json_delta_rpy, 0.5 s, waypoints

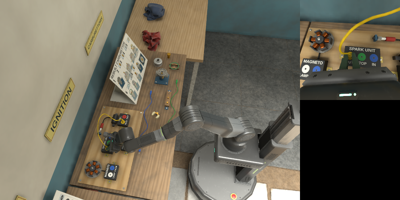R 833 195 65, 58 10 -81, 17 -99 0, 11. Base. Camera 454 674 1420, 12 -53 -84, -98 -18 -3

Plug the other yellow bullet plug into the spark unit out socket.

{"arm": {"position": {"x": -2.5, "y": -0.3, "z": 1.4}, "rotation": {"roll": 0.0, "pitch": 0.3, "yaw": 0.0}, "grip": 0.25}, "base": {"forward": 0.0, "left": -0.2, "turn_left": 0.0}}
